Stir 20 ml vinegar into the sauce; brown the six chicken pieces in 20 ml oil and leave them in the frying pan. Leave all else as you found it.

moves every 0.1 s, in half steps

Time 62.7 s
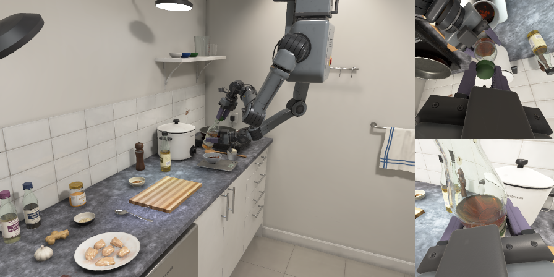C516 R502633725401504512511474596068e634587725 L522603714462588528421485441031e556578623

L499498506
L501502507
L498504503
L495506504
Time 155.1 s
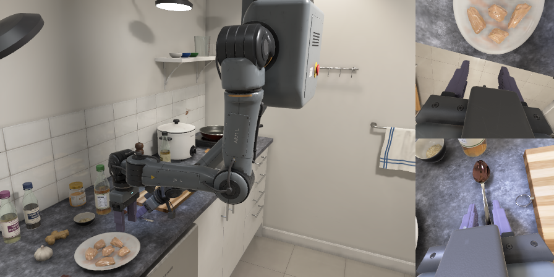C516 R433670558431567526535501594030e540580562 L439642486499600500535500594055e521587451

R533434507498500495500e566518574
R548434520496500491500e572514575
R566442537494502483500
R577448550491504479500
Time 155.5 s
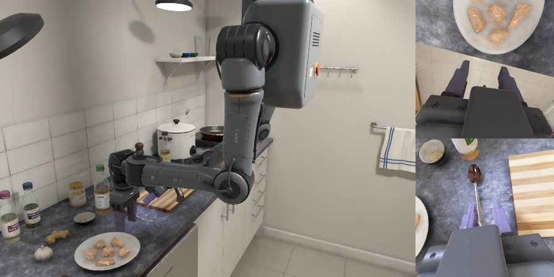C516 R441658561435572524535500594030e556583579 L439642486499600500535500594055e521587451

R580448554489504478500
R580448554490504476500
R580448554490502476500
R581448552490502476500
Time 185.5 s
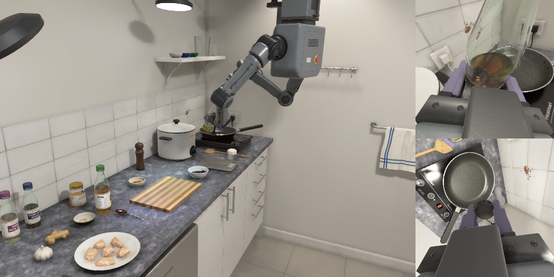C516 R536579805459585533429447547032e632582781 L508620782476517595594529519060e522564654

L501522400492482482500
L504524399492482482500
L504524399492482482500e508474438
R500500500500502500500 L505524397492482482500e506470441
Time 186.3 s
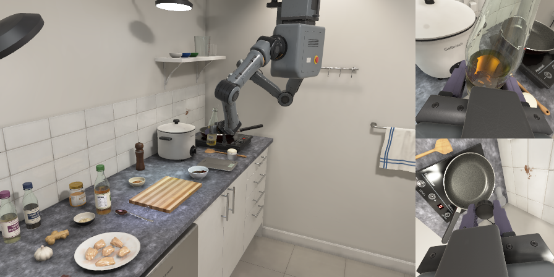C516 R536579805459585533429448548032e631582781 L509630739461537584591507540060e526552627

L505552427493488487500
L502568451496492491500
R499500502 L502576476
L499574493498498499500e519546531
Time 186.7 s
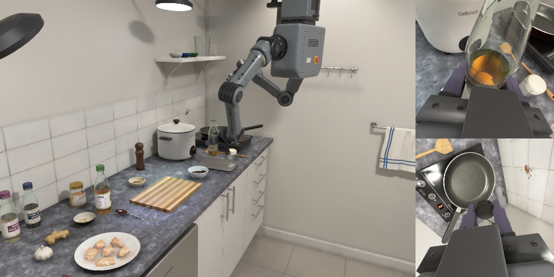C516 R536579805459585533429448548032e631582781 L510646724458544579588500547060e530555626

L500558500
L499536502
L499516497
hold
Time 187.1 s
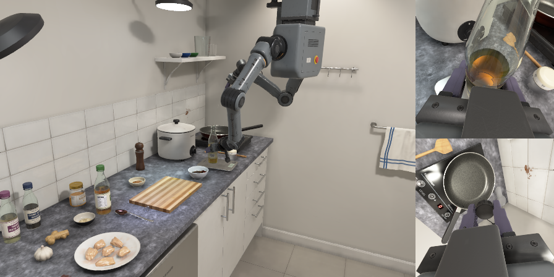C516 R536579805459585533429448548032e631582781 L510655724457544579588500547060e533561630

hold
hold
L499500502500500500510
hold
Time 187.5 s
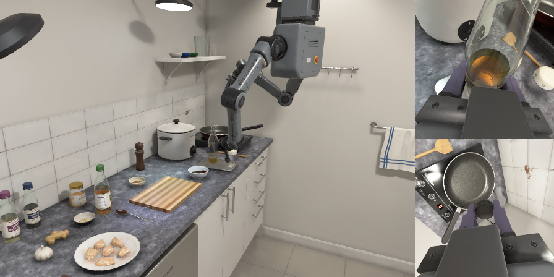C516 R536579805459585533429448548032e631582781 L510655724457545579588500547060e533561630

hold
hold
hold
hold
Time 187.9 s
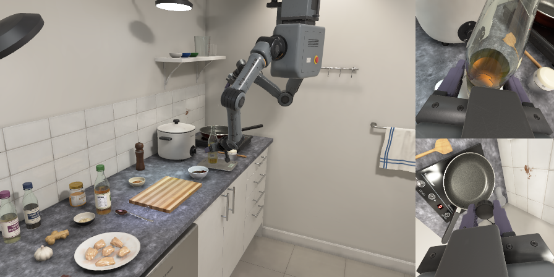C516 R536579805459585533429448548032e631582781 L510655725457544579588500547070e533561630

hold
hold
L501500498
hold
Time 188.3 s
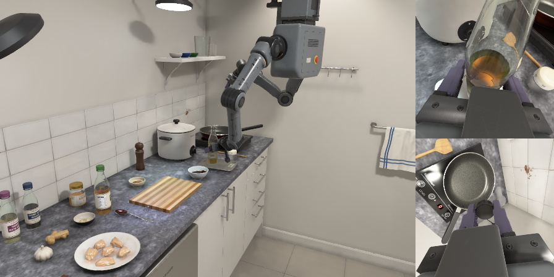C516 R536579805459585533429448548032e631582781 L510655724457544579588500547070e533561630

L501500498
hold
hold
L500500500500500500460
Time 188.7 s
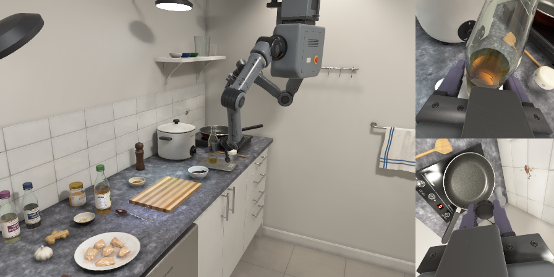C516 R536579805459585533429448548032e631582781 L510655724457544579588500547070e533561630

L500500500500500500460
L500500500500500500460
L500500500500500500460
L500500500500500500490
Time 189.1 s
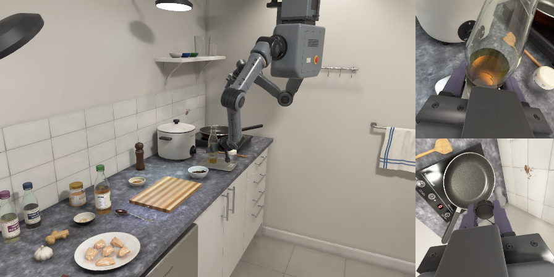C516 R536579805459585533429448548032e631582781 L510655724457544579588500547060e533561630

L500500500500500500490
L500496500500500500490
L500474500
L499446502
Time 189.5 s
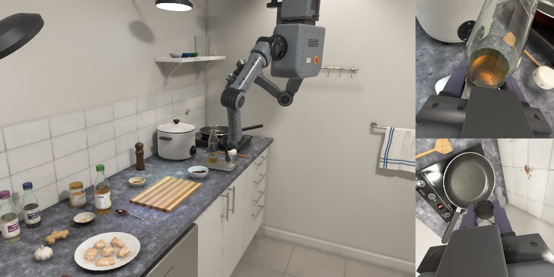C516 R536579805459585533429448547032e631582781 L511653724458545579588500547060e532559629

L495420504
L497408510501502503500
L494414531498506508500
L490430559493510512500
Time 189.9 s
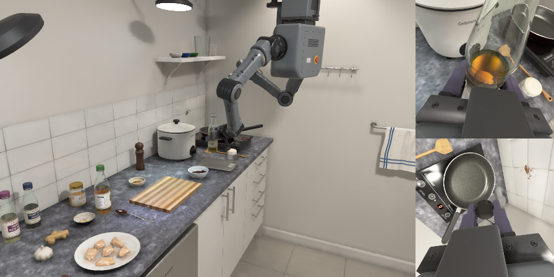C516 R536579805459585533429448548032e631582781 L510635727458545579589503546060e527549623

L484456585490514517500e473502531
L482480598486518520500
L482492605485520522500
L482496605485520522500
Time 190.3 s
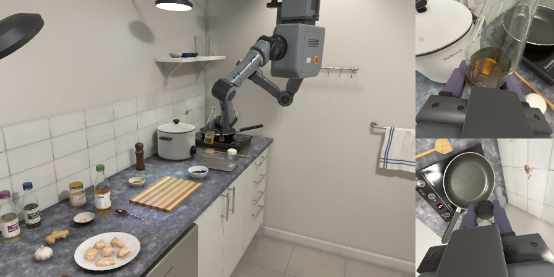C516 R536579805459585533429448548032e631582781 L506630748461547579592521533060e522552633

L480496604485518522500
L480494604487518523500
L481496602485518522500
L481496602485518522500e480514585
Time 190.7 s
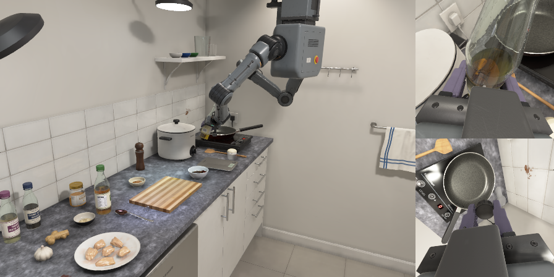C516 R536579805459585533429448548032e631582781 L502630768464549579591537518060e519559649

L481494602485518522500
L481494602485520522500
L483496603485520522500
L481496602485518522500
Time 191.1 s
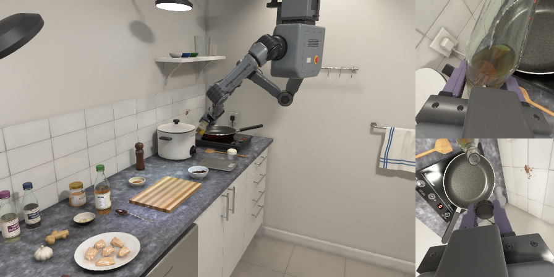C516 R536579805459585533429448548032e631582781 L498629794467552579583555498060e516561670

L481494602485518522500
L480496601485518522500e501484608
L481500595485516526500e507480610
L481504583485514531500
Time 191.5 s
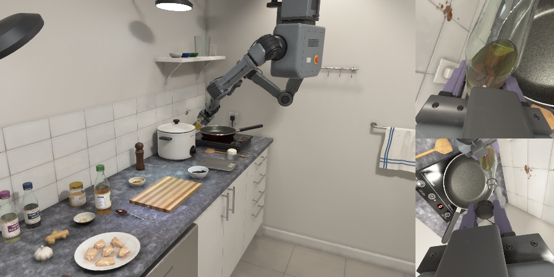C516 R536579805459585533429448548032e631582781 L494629817468556577571568480060e517558693

L482512552486510533500
L484518521488504534500
L486520501491500532500
L489518496493500528500
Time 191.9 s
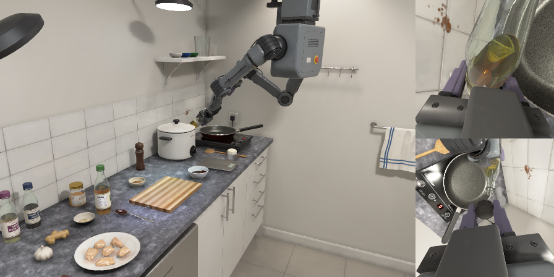C516 R536579805459585533429448548032e631582781 L490633824458554573551581470060e522558706

L489512496492500526500
L490506497493500524500
L492502498495500520500
L495502497496500519500
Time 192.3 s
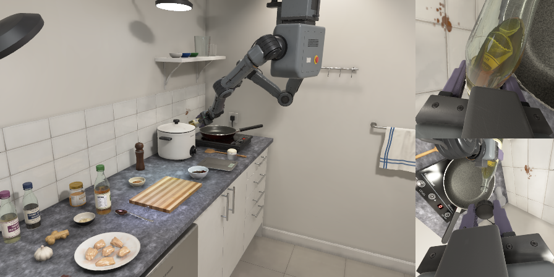C516 R536579805459585533429448548032e631582781 L488635823449549571535587466060e525559710

L495500497496498519500
L496500500496498516500
L497500501497500510500
hold
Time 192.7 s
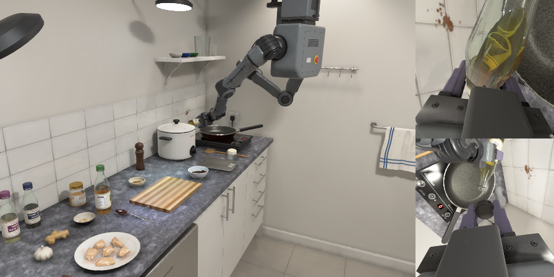C516 R536579805459585533429448548032e631582781 L487636823443545569525589463060e528559712

L498498499
hold
hold
hold
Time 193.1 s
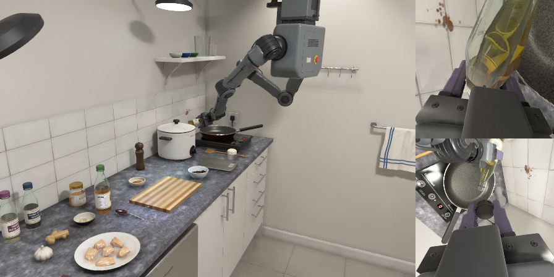C516 R536579805459585533429448548032e631582781 L487636823443545569525589463060e528559712

hold
L499496502
hold
hold
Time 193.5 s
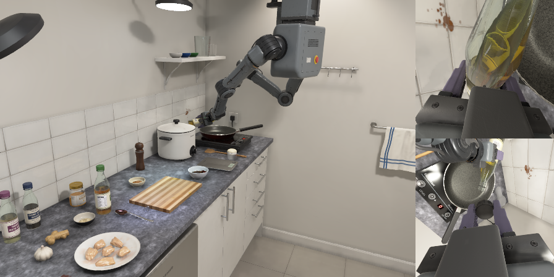C516 R536579805459585533429448548032e631582781 L487635823443545569525589463060e528559712

hold
hold
hold
hold
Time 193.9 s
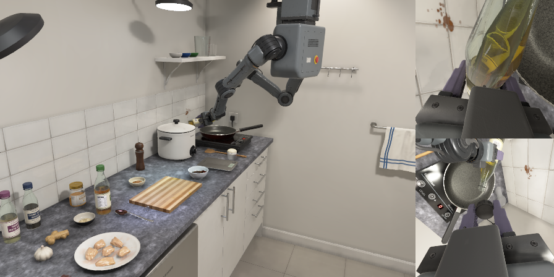C516 R536579805459585533429448548032e631582781 L487635823443545569525589463060e528559712

hold
L498498499501500503500
L498496499
L500494500498500503500
